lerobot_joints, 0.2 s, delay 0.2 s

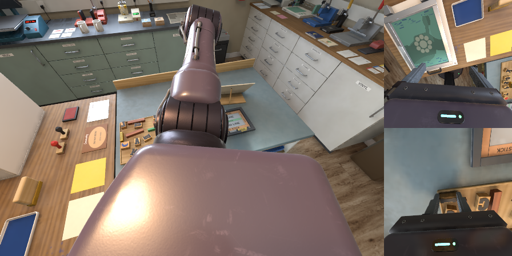R joints 3 101 -81 72 -13 29 66, 126 -717 886, 1 1 -100, -32 95 0, 41. L joints 121 18 -115 90 -76 29 159, 507 70 1172, 0 0 -100, 0 -100 0, 110. Torso joints 857. Base. Head -85 53. Camera 61 -77 1559, 5 -59 -80, -100 -9 0
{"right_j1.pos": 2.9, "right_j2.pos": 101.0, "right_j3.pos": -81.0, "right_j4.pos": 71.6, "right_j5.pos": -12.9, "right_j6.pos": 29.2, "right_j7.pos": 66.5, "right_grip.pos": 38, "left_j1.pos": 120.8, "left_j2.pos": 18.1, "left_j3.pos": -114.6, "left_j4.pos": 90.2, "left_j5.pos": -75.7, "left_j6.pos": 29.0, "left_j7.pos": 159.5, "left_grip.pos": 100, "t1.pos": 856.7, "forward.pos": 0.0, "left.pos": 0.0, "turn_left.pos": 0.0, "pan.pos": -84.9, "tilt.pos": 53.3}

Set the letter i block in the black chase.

{"right_j1.pos": 3.1, "right_j2.pos": 102.6, "right_j3.pos": -81.0, "right_j4.pos": 73.0, "right_j5.pos": -13.1, "right_j6.pos": 29.5, "right_j7.pos": 66.5, "right_grip.pos": 32, "left_j1.pos": 120.7, "left_j2.pos": 18.1, "left_j3.pos": -114.6, "left_j4.pos": 90.2, "left_j5.pos": -75.7, "left_j6.pos": 29.0, "left_j7.pos": 159.5, "left_grip.pos": 100, "t1.pos": 856.7, "forward.pos": -0.1, "left.pos": 0.1, "turn_left.pos": 0.0, "pan.pos": -84.8, "tilt.pos": 53.3}
